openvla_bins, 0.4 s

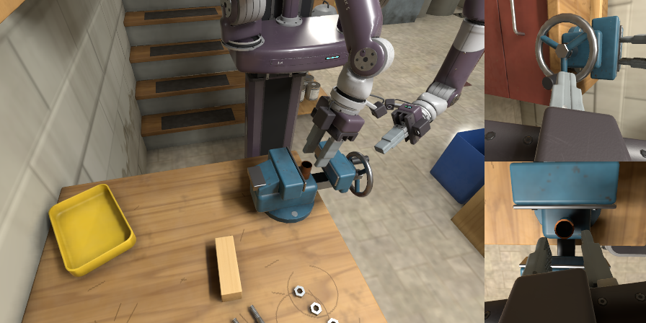R 165 -15 623, -28 75 59, -39 -65 65, 38. L 364 -36 720, -76 65 -8, -51 -66 -55, 0. Camera 581, 0 -70 -71

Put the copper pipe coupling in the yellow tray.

120 147 141 129 128 128 104 128 128 128 128 128 128 0
